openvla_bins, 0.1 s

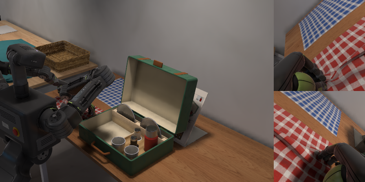R -311 141 1911, -1 89 46, 74 -31 59, 80, tips 15 -1 125, 21 91 126, 4 97 125, -12 90 121, -28 92 108. L -459 38 2050, -3 88 47, -74 30 -61, 0, tips 15 -38 125, 21 -53 126, 4 -49 126, -13 -47 122, -27 -49 110. Base. Camera 1021, 1 -89 -46

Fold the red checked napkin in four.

128 125 126 128 128 128 162 128 134 128 128 125 128 128 126 128 128 127 128 128 127 128 128 128 128 128 128 128 0 128 128 128 128 128 128 128 128 128 128 128 128 128 128 128 128 128 128
